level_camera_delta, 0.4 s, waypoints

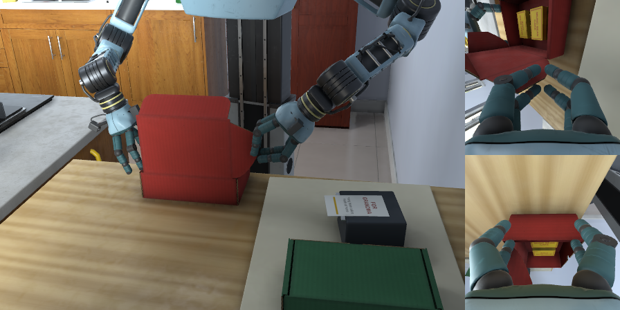R -239 540 1115, 38 92 -8, 21 0 98, 95, tips 18 -56 131, 19 56 131, -19 57 131, -19 -56 131. L 44 469 976, -69 71 15, 69 71 -14, 4, tips 19 11 131, 19 -10 131, -19 -10 130, -19 10 130. Base. Camera 616, -2 44 90, 100 3 0

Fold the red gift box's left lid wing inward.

R500508501501500502499t500500500i500500500m500491502r500506502 L494500516500500501499t500499501i500500501m500500501r500500501 B500500500
